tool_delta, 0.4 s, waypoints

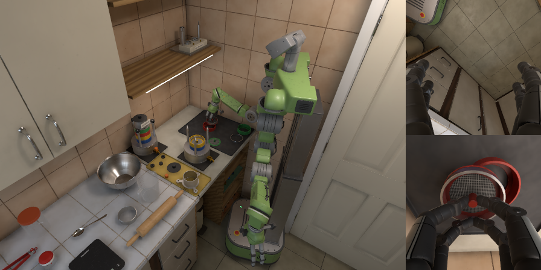R 62 1141 1601, -19 97 13, -58 0 -82, 7, tips 18 -12 145, 18 11 146, -18 5 143, -18 -5 144. L 207 1038 519, 0 100 0, 21 0 -98, 126, tips 18 74 147, 18 -74 147, -18 -74 147, -18 74 147. Base. Camera 1221, 0 63 77, 100 0 0

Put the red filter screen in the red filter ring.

R505499502500501500493t500519491i500471484m500478487r500522487 L500499499500500501500 B500500500
